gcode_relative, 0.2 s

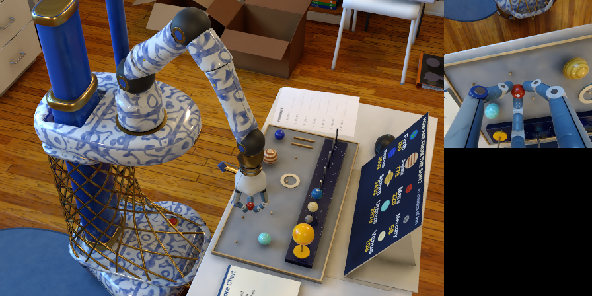R 474 -159 59, 0 1 -100, 67 74 1, 18, tips 0 -17 146, 15 9 146, -14 8 146. Camera 782 -1259 1378, -24 68 -69, 95 31 -3

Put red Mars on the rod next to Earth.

G91 G1 X31.5 Y21.3 Z18.3 A-0.1 B0.0 C-0.6 S3.1
